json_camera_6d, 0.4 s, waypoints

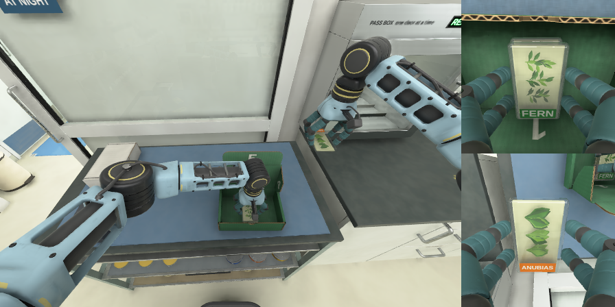R 273 -48 509, 0 67 74, -100 1 0, 54, tips 19 -35 131, 19 36 131, -19 35 131, -19 -36 131. L 71 203 639, 1 67 75, -100 1 -1, 54, tips 18 35 131, 19 -35 131, -19 -35 131, -19 35 131. Base. Head 0 45. Camera 1523, 0 -71 -71
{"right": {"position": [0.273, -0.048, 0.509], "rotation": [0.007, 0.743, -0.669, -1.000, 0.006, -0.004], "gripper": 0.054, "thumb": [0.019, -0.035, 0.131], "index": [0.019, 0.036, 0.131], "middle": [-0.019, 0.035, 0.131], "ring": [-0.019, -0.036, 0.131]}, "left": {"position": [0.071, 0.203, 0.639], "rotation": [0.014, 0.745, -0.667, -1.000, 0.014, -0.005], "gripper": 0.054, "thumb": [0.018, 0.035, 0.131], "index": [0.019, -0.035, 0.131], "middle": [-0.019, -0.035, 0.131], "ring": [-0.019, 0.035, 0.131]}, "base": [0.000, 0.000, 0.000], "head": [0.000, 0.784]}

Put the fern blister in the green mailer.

{"right": {"position": [0.274, -0.048, 0.509], "rotation": [0.007, 0.743, -0.669, -1.000, 0.006, -0.004], "gripper": 0.040, "thumb": [0.019, -0.032, 0.130], "index": [0.019, 0.029, 0.130], "middle": [-0.019, 0.029, 0.130], "ring": [-0.019, -0.029, 0.130]}, "left": {"position": [0.071, 0.211, 0.647], "rotation": [0.014, 0.748, -0.664, -1.000, 0.015, -0.003], "gripper": 0.055, "thumb": [0.018, 0.036, 0.131], "index": [0.019, -0.036, 0.131], "middle": [-0.019, -0.036, 0.131], "ring": [-0.019, 0.036, 0.131]}, "base": [0.000, 0.000, 0.000], "head": [0.000, 0.783]}
